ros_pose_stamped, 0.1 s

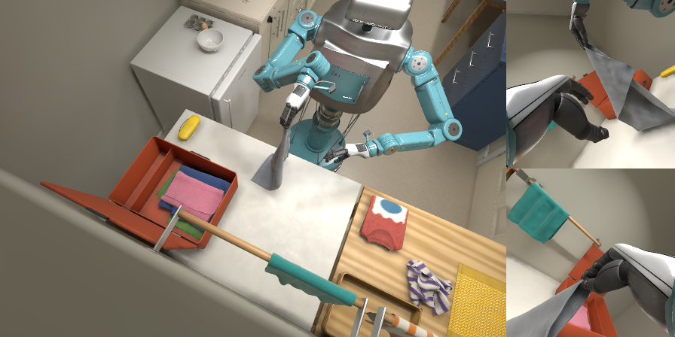R 586 -114 445, 52 -6 -85, 83 -16 53, 0, tips 16 39 125, 22 49 125, 4 48 125. L 528 91 242, 46 -54 -70, -46 53 -72, 66, tips 15 -6 124, 21 -87 126, 4 -87 125. Base. Camera 1135 9 1278, -38 -17 -91, -44 90 2
right_pose: {position: {x: 0.5860, y: -0.1144, z: 0.4446}, orientation: {x: 0.739, y: 0.615, z: 0.189, w: 0.199}}
right_gripper: {position: 0.0000}
right_thumb: {thumb_x: 0.0157, thumb_y: 0.0394, thumb_z: 0.1252}
right_index: {index_x: 0.0219, index_y: 0.0493, index_z: 0.1254}
right_middle: {middle_x: 0.0045, middle_y: 0.0477, middle_z: 0.1248}
left_pose: {position: {x: 0.5278, y: 0.0908, z: 0.2422}, orientation: {x: -0.321, y: 0.864, z: -0.364, w: 0.134}}
left_gripper: {position: 0.0656}
left_thumb: {thumb_x: 0.0152, thumb_y: -0.0063, thumb_z: 0.1244}
left_index: {index_x: 0.0211, index_y: -0.0867, index_z: 0.1256}
left_middle: {middle_x: 0.0043, middle_y: -0.0872, middle_z: 0.1251}
base: {forward: 0.0000, left: 0.0000, turn_left: 0.000}

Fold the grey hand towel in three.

right_pose: {position: {x: 0.5865, y: -0.1127, z: 0.4423}, orientation: {x: 0.775, y: 0.576, z: 0.163, w: 0.203}}
right_thumb: {thumb_x: 0.0192, thumb_y: 0.0723, thumb_z: 0.1093}
right_index: {index_x: 0.0182, index_y: 0.0281, index_z: 0.1151}
right_middle: {middle_x: 0.0050, middle_y: 0.0401, middle_z: 0.1204}
left_pose: {position: {x: 0.5277, y: 0.0908, z: 0.2423}, orientation: {x: -0.321, y: 0.864, z: -0.364, w: 0.134}}
left_gripper: {position: 0.0657}
left_thumb: {thumb_x: 0.0152, thumb_y: -0.0064, thumb_z: 0.1244}
left_middle: {middle_x: 0.0042, middle_y: -0.0871, middle_z: 0.1252}
base: {forward: 0.0000, left: 0.0001, turn_left: 0.000}
